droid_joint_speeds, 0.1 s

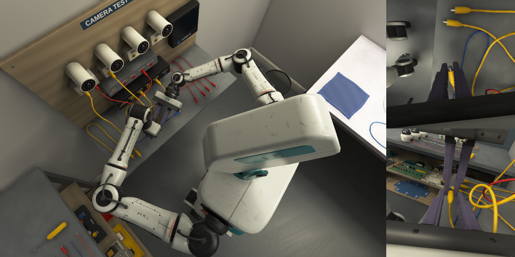R joints 74 42 -97 86 -24 47 -95, 466 -3 87, -11 92 -37, 99 12 0, 29. L joints 87 17 -88 90 87 -91 -12, 462 36 78, 1 0 -100, 100 9 1, 13. Torso joints 343. Base. Camera 149 198 1038, 16 -30 -94, -82 -57 4

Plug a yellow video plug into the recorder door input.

[-0.02, -0.06, -0.02, -0.03, -0.06, -0.05, -0.02, 0.78, 0.00, 0.01, 0.00, 0.01, 0.00, 0.00, 0.00, 1.00, 0.000, 0.000, 0.000, 0.00]
